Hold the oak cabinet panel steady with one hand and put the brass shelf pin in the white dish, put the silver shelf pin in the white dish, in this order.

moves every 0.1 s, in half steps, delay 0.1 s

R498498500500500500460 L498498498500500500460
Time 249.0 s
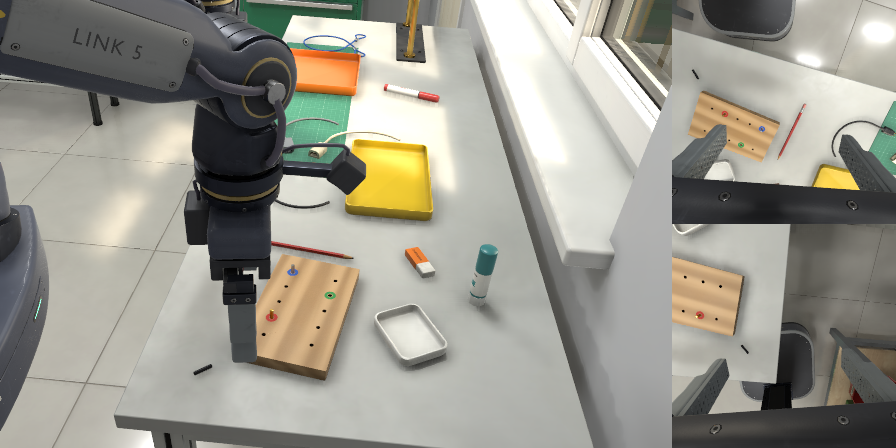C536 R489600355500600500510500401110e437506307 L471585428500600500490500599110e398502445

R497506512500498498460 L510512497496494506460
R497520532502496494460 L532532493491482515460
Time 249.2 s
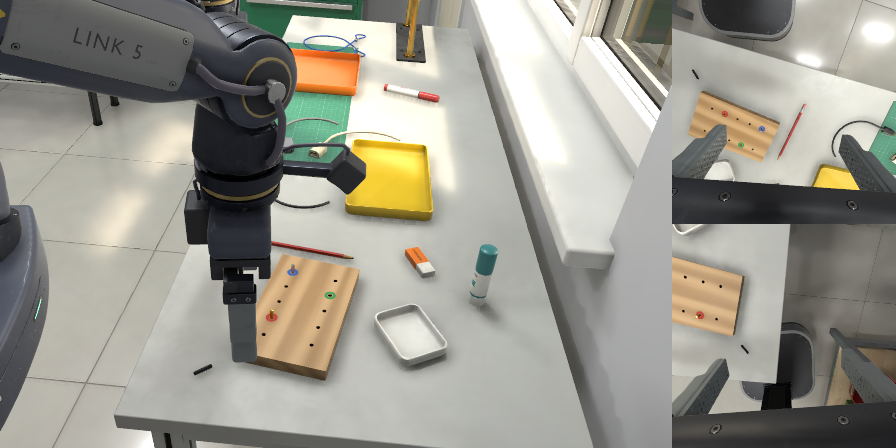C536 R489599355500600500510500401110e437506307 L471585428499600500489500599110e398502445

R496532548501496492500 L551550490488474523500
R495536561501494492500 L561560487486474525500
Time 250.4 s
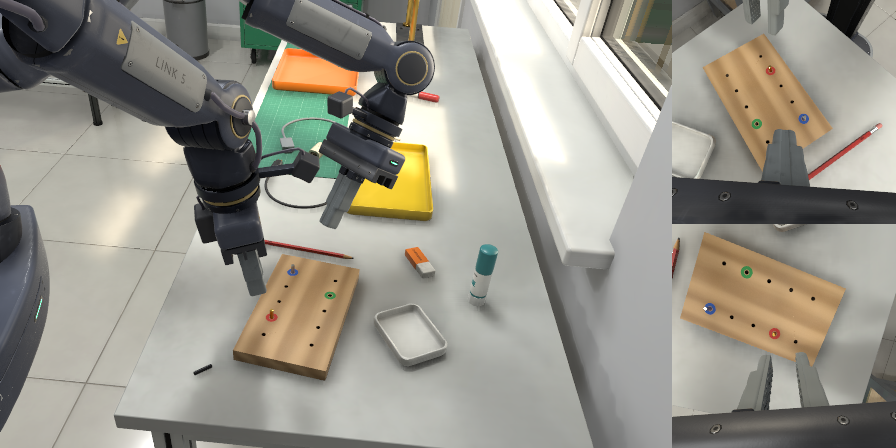C536 R487626392518598505522501402022e448515337 L510624420461582459435506575000e459542442

R507542513501494490500 L504556476486472521500
R507534507503496492500 L494544476486472523500
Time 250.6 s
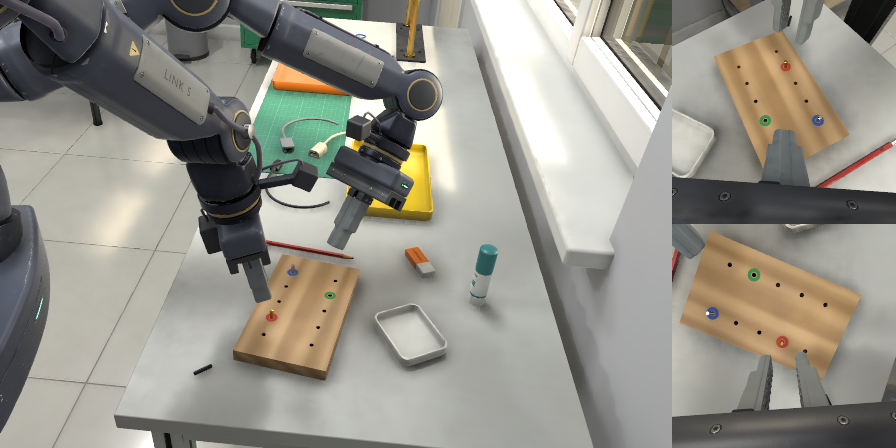C536 R489631395522598505524500403022e449518342 L511631417459577451427504568000e463552442

R506522502504496494500 L493526485489480519500
L495510492
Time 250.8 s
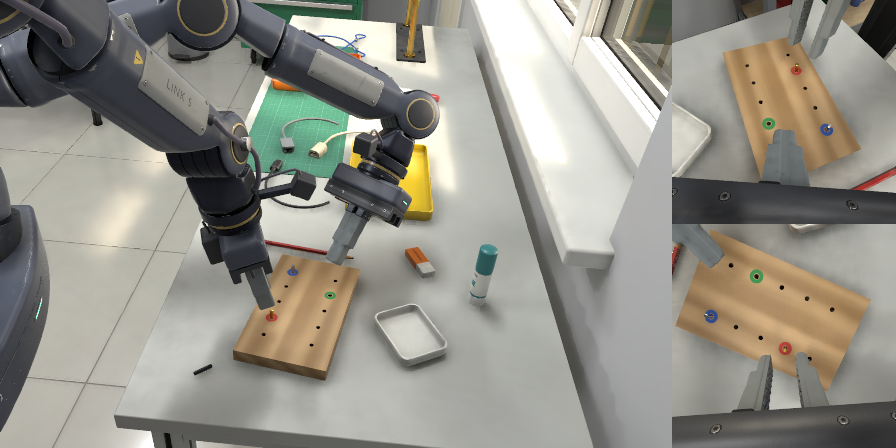C536 R489634396524597507526501403022e449519345 L511635415457570443420501561000e465558444

R500500498500500498500 L498500496500498500500
hold
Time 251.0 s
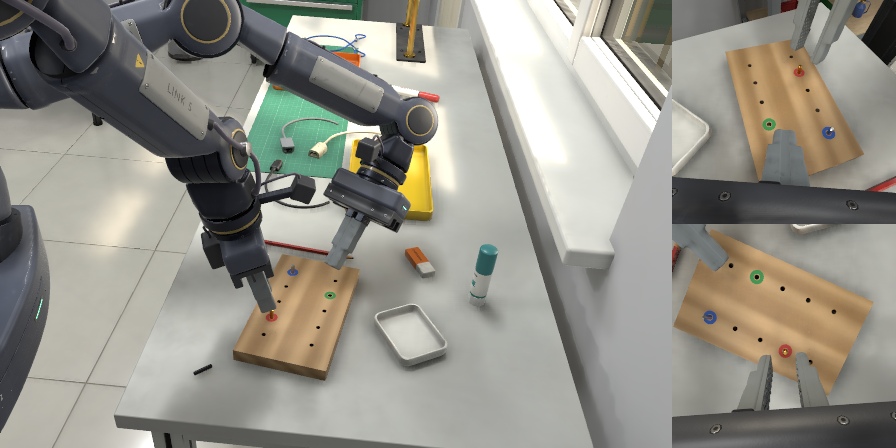C536 R490635395525597507526501404022e449520346 L511636415457569442419500559000e465561444

hold
R502504498 L498504500
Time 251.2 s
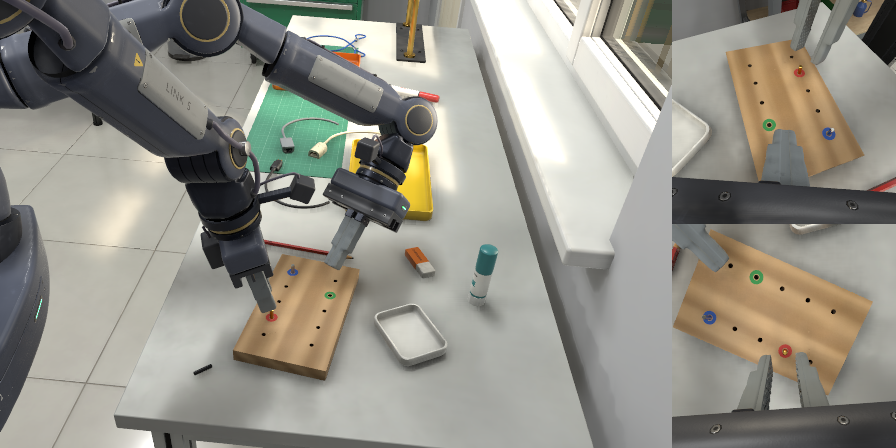C536 R490635396525597507526500403022e449520346 L510636415457569442419500559000e465560444

R504514498 L496516500
R506522498 L496524500
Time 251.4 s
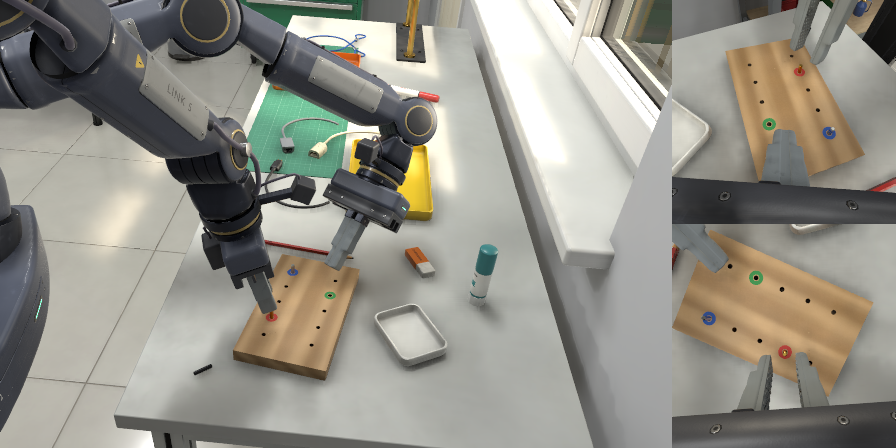C536 R490636395525597507526500403022e449520346 L510637415457569442419500559000e465561444

R504524500 L496522500
R504518500 L496514500
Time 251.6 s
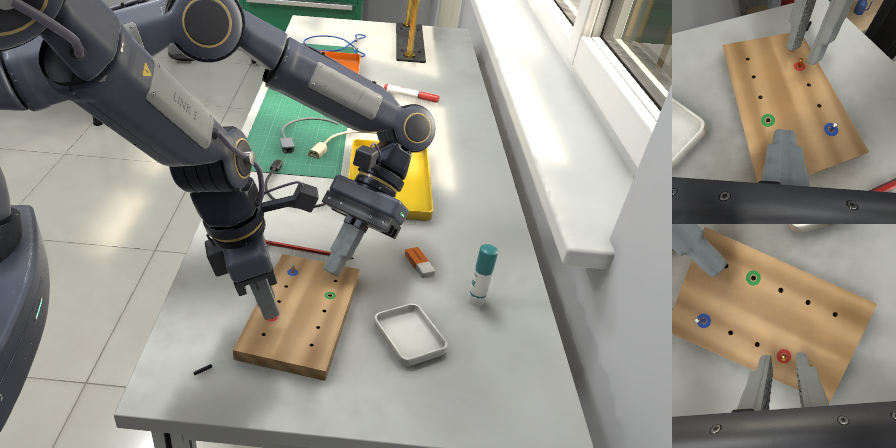C536 R491638395525597507526500403022e450521347 L510640415457569442419500559000e466562445

R502514498 L496510500
R502508498 L498506498
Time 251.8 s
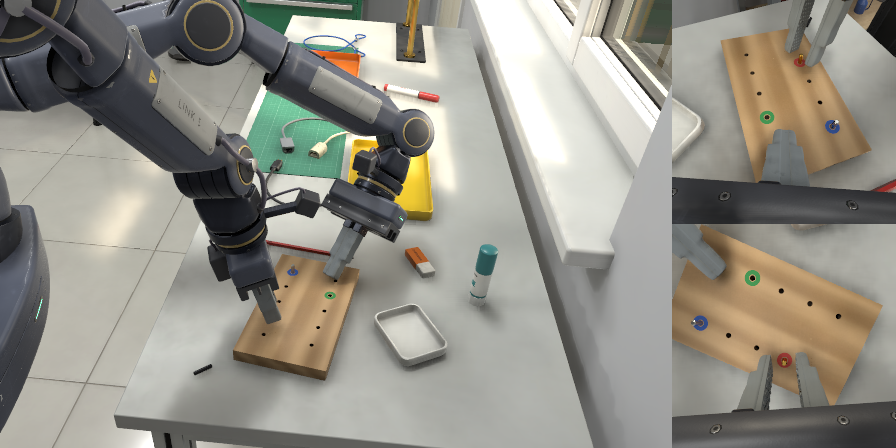C536 R491640396525597507526500403022e451523349 L510641415457569442419500559000e466563445

hold
hold
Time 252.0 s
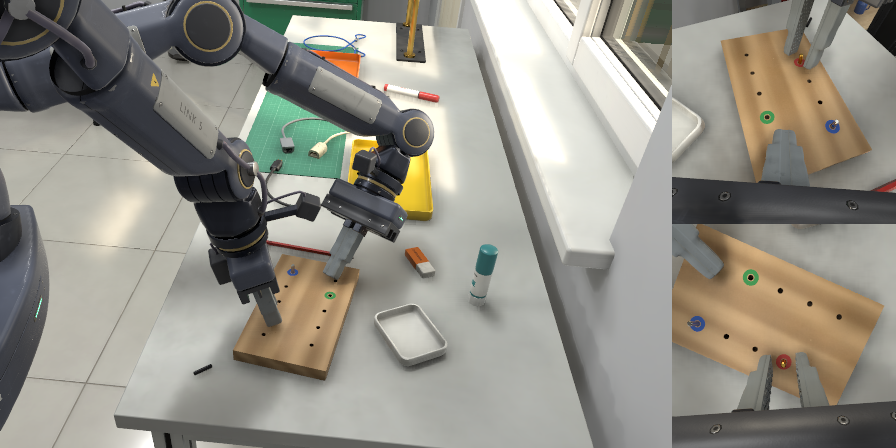C536 R492641396525597507526500403022e451523349 L510641415457569441419500559000e466564445

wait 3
R498498498
hold
R498496498
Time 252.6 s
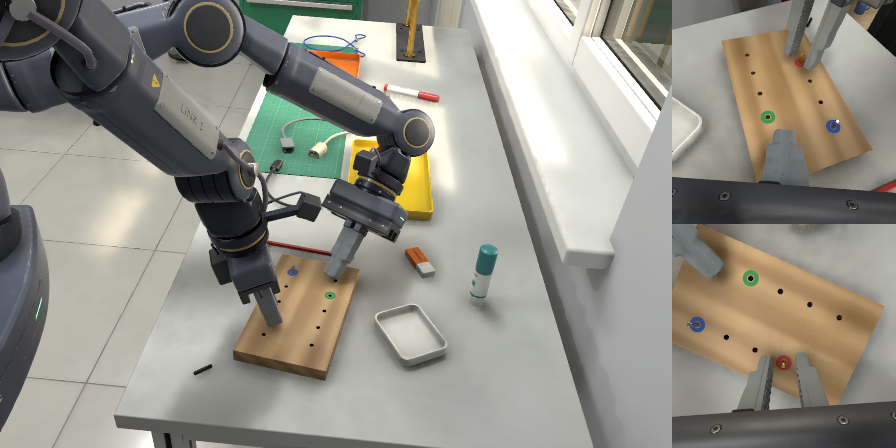C536 R492641396525597507526500403022e451524349 L510641415457569441419500559000e466564445

hold
R498498498
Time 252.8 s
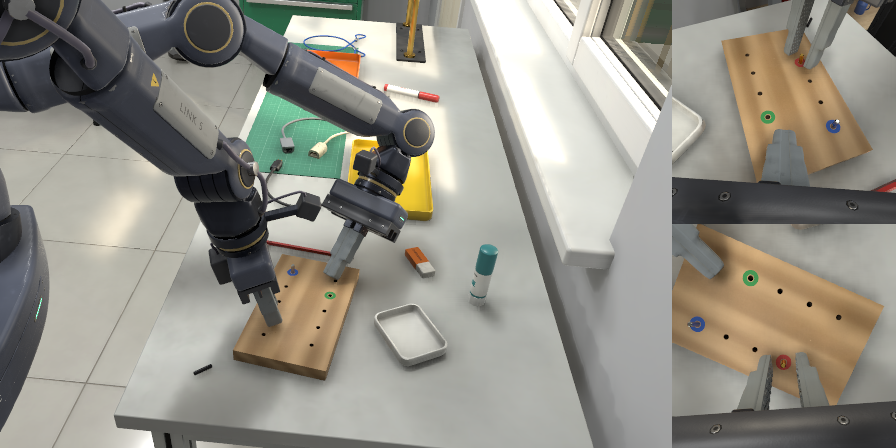C536 R492641396525597507526500403022e451523349 L510641415457569441419500559000e466564445

hold
R498500498500500500478
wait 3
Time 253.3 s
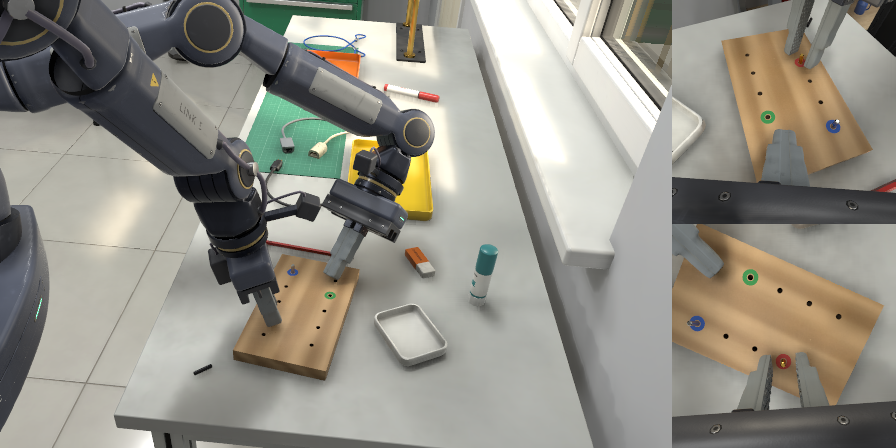C536 R491641395525597507526500403022e451523349 L510641415457569441419500559000e466564445

hold
hold
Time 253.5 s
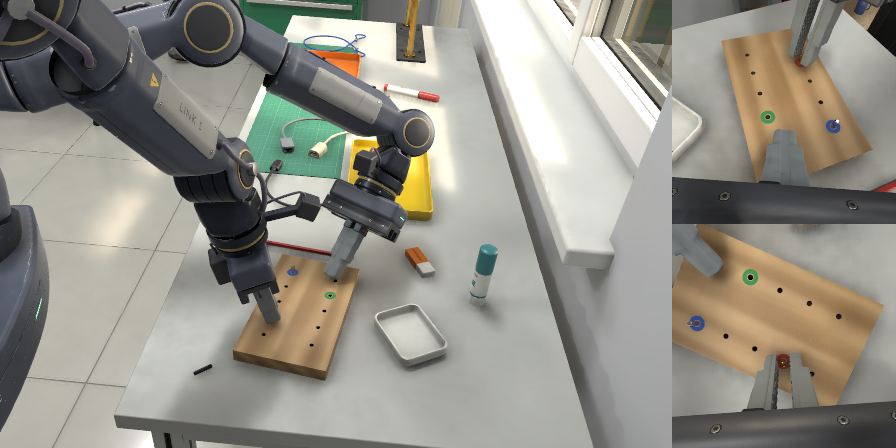C536 R491641396525597507526500403005e451523349 L510641415457569441419500559000e466564445

R500498498
R500492498
